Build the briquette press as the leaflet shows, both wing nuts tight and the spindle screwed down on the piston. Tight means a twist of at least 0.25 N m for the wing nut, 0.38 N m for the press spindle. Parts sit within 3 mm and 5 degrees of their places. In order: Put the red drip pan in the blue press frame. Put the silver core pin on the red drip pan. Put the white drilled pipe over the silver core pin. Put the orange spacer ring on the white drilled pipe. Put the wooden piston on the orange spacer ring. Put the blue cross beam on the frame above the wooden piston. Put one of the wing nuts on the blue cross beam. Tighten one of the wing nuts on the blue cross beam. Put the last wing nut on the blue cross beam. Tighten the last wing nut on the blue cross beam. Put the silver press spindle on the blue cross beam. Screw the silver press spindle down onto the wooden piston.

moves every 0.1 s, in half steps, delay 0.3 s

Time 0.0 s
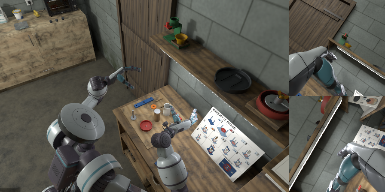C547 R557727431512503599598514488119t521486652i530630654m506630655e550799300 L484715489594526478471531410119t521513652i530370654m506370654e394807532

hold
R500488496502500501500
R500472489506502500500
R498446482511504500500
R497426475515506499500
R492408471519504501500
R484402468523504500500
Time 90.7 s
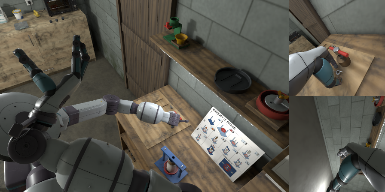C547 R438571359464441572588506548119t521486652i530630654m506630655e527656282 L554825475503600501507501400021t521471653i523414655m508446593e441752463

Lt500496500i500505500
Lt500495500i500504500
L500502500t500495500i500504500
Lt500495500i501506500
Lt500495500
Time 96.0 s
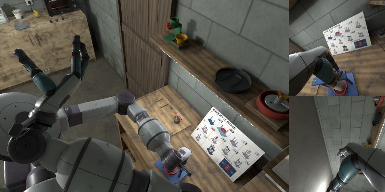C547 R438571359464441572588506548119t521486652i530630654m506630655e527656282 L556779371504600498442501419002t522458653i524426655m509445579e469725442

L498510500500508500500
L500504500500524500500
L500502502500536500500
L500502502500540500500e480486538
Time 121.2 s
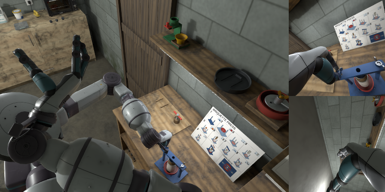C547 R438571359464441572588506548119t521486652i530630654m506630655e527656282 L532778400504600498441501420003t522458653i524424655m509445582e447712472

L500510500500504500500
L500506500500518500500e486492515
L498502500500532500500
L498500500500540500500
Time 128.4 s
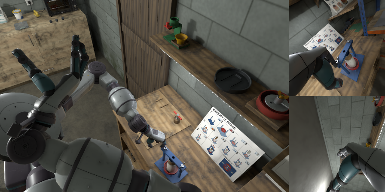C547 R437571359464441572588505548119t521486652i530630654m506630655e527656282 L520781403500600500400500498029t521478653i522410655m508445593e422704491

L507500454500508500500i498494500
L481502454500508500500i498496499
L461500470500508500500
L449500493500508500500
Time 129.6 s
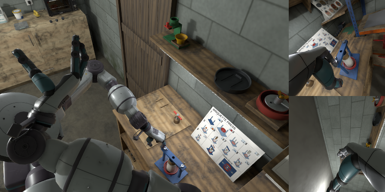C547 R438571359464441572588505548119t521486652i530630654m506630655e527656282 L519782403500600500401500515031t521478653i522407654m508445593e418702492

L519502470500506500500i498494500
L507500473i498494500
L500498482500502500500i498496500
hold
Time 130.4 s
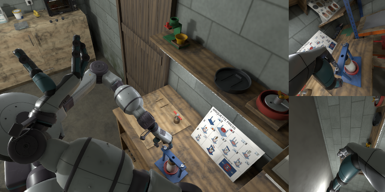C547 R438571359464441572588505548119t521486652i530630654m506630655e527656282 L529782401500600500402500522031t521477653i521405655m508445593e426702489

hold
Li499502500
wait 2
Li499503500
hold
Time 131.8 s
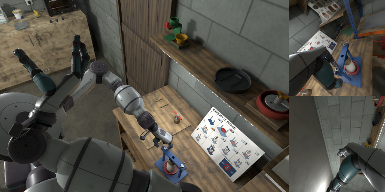C547 R438571359464441572588506548119t521486652i530630654m506630655e527656282 L529782401500600500402500522031t521477653i521406655m508445593e426702489

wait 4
Li500504499
hold
Li500504500
hold
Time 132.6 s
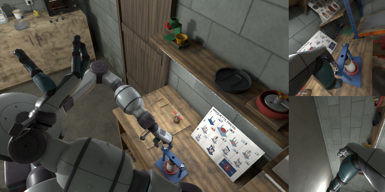C547 R438571359464441572588506548119t521486652i530630654m506630655e527656282 L529782401500600500402500522031t521477653i521406655m508445593e426702489

hold
hold
hold
hold
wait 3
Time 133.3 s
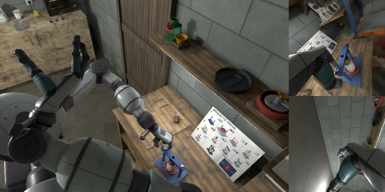C547 R438571359464441572588506548119t521486652i530630654m506630655e527656282 L529782401500600500402500522031t521477653i521407655m508445593e426702489

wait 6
Li500503499
hold
hold
hold
hold
hold
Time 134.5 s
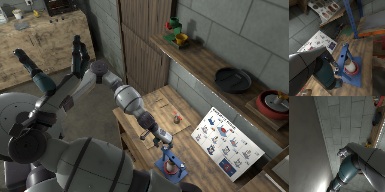C547 R438571359464441572588506548119t521486652i530630654m506630655e527656282 L529782401500600500402500522031t521477653i522407654m508445593e426702489

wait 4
L502500500t500498500i500503500
L506502499t500494500i500506500
L508502499t500491500i501508500
L508502499t500489500i501510500
L508502499t500490500i501511500
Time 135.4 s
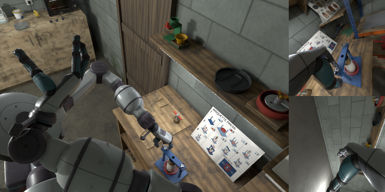C547 R438571359464441572588506548119t521486652i530630654m506630655e527656282 L530782401500600500402500522029t521477653i522408654m508445593e426702489

L508502499t500498500i501505500
L506502499t501493498i502510498m500500499
L504502498t502481494i504521493m500500496
L506502499t503468489i505532488
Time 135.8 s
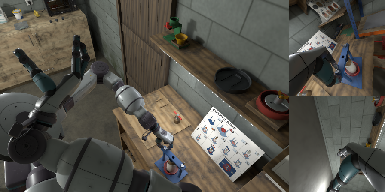C547 R438571359464441572588506548119t521486652i530630654m506630655e527656282 L532782400500600500402500522013t521464653i523417655m508445593e427702488

L506500499500504500500t502473489i505531487m500500496
L502500500500516500500t502475490m500500496
L500504500500530500500t502476491m500500496
L496508498500542502500t502479491i501521490m500500496e500480500
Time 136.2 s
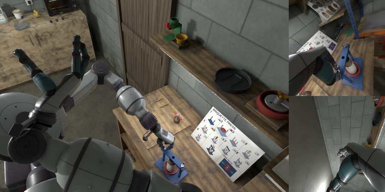C547 R438571359464441572588506548119t521486652i530630654m506630655e527656282 L533783400500600500402500522000t523455650i524425653m508445589e428702487

L496508496500548502500t501482492i499519491m500500496
L498508500500550500500t501487495i500515494m500500496
L500508502498550500500t501492497i502510497m500500496
L498508502500550502500t499497498i501506498m500499497
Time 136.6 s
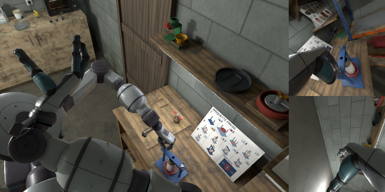C547 R438571359464441572588506548119t521486652i530630654m506630655e527656282 L533782400500600500409500542000t522449649i525432651m508445584e428700487

L498508500500550502500t498501500i500501500
L498508498500552502500t497504501i500498501
L496508498500552502500t495504501
L494510497500552500500t494502501i499500500e520536486
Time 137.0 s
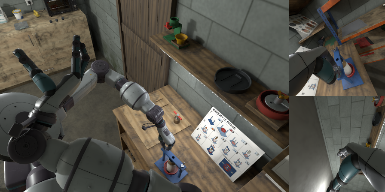C547 R438571359464441572588506548119t521486652i530630654m506630655e527656282 L533782400501600500425501566000t526450650i525432652m508445579e429699487

L494510497500550500500t493499500i500504499
L492508497500546502500t493497499i501507498
L492510497502542502500
L490510497502536502500t492498500
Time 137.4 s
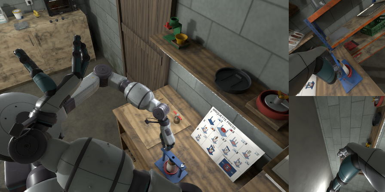C547 R438571359465441572588506548119t521486652i530630654m506630655e527656282 L534781400501600499455501589000t530450650i525430652m508444579e431706485

L490510497502532502500t491499500i501506498
L488510497502524502500i501505499
L488510497500518502500t490501501i501504499
L488510499500514502500t489503501i501503499
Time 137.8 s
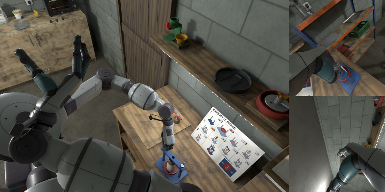C547 R439571359465441572588506548119t521486652i530630654m506630655e527656282 L535781400501600499478501598000t533449650i525429653m508444579e436710482

L488510499500512502500t488504502i500502500
L488512499502512502500t488506502i500501500e507500495
L488512499502512502500t488507502i500499500m500500502e507498495
L488512499502512502500t488508502i500499500m500501503
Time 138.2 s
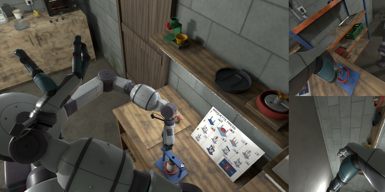C547 R439571359465441572588506548119t521486652i530630654m506630655e527656282 L535781400500600499488501599000t534449650i524429653m508444579e438712480

L498498500500498500500i500498501m500501505
Lm500501504
Lm500500503
L498500502m500500502
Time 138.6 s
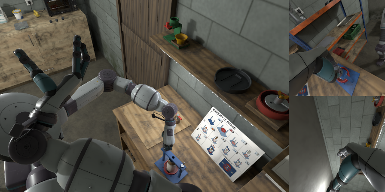C547 R439571359464441572588506548119t521486652i530630654m506630655e527656282 L535781400500600500492500600000t534449650i524428653m509445581e439711479

hold
L496502500500502500500t491509503m500500501
L492506499500490500500t489514503i499492501m500500502
L486512499500478502500t488525503i498482501m500500503
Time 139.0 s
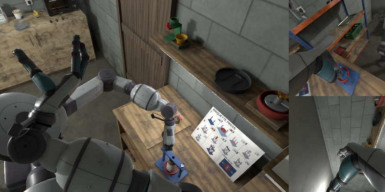C547 R438571359464441572588505548119t521486652i530630654m506630655e527655282 L535781400501600500488500599000t534449650i524428654m509446585e439711480

L488512501500470502500t489530503i498477501
L495506506500472500500t491530502i498481500m500500503
L500494504498478500500t497514500m500500503e485482512
L502488500498486500500t499505500i499497500m500500504
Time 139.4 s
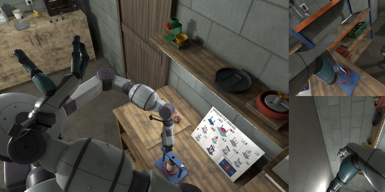C547 R438571359464441572588505548119t521486652i530630654m506630655e527656282 L534781399500600500481500598001t529454651i523419655m509446587e437711481

L502474500500492500500
L501462506500496500500t500499500i500501500
L513458534500488500500
L522470561500478500500
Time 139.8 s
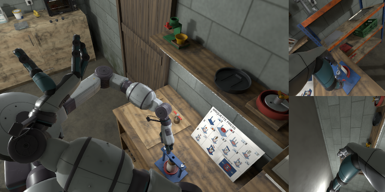C547 R438571359464441572588505548119t521486652i530630654m506630655e527656282 L533780400500600499465500594039t521483653i521401655m509446592e434708484

L526488573500468500500e474480517
L525502569500464502500e474482517
L525512565500460500500e476486516
L524516561500460500500e476490514
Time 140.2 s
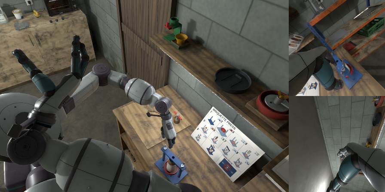C547 R438571359464441572588505548119t521486652i530630654m506630655e527656282 L536773407500600500455500589038t521482653i521402655m509446593e431704486

L524516559500460500500e479488512
L522516559500460500500e481488510
L522520559500460500500e485488508
L524518561500460498500e485486506
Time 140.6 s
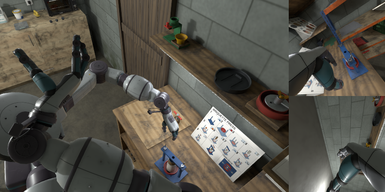C547 R438571359464441572588506548119t521486652i530630654m506630655e527656282 L540775419499600499435500576038t521482653i521402655m509446593e426701489

L524518561500462498500e489486505
L522518561500462498500
L522520561500460500500
L524518561500460500500
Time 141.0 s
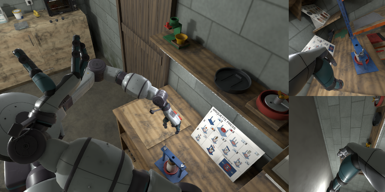C547 R438571359464441572588505548119t521486652i530630654m506630655e527656282 L545779433499600498415500552038t521482653i521402655m509446593e423699490

L524516561502460500500
L522520559502460500500e504488496
L524518559502460498500e506490497
L524518559500460498500e509496495
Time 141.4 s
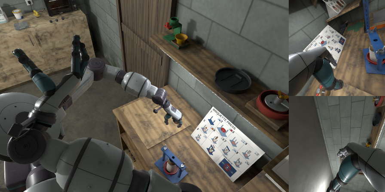C547 R438571359464441572588505548119t521486652i530630654m506630655e527656282 L549782444499600497405500530038t521482653i521402655m509446593e422697491

L522520561500460500500
L524518563502460500500
L522520561502460500500
L522522559502460500500
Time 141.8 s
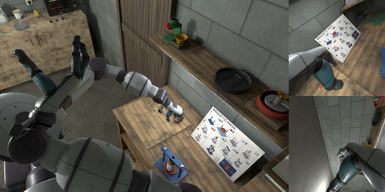C547 R438571359464441572588506548119t521486652i530630654m506630655e527656282 L554786457500600496400500500038t521482653i521402655m509446593e423696490

L524518561502460498500
L526520563502460498500e523510488
L527524571502464500500e528514485
L529532571502470500500e530520481
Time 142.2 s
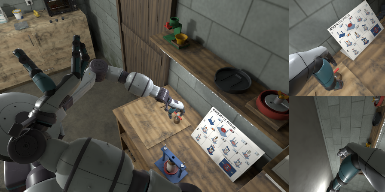C547 R438571359464441572588506548119t521486652i530630654m506630655e527656282 L559789470501600496404500472038t521482653i521402655m509446593e425698489

L522536555500482500500e522524484
L511540529e515524490
L503530510502498500500
L500514502
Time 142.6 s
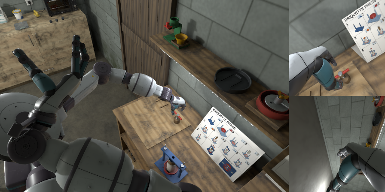C547 R438571359464441572588505548119t521486652i530630654m506630655e527656282 L564794484502600497413500451038t521482653i521402655m509446593e431701486

hold
hold
hold
hold
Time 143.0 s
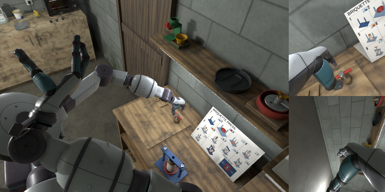C547 R438571359464441572588506548119t521486652i530630654m506630655e527656282 L565798486502600497414500449038t521482653i521402655m509446593e433704484

L500512500t500499500i500502500
L500522498t500495500i500506500
L500530496
L502528496t500496500i501506500
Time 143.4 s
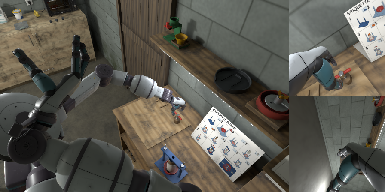C547 R438571359464441572588506548119t521486652i530630654m506630655e527656282 L565799486502600497414500449038t521482653i521402655m509446593e433705484

L500530496t500496500i501506500
L500530496t500496500i501506500
L500518498t500496500i500506500
Lt500496500i500506500
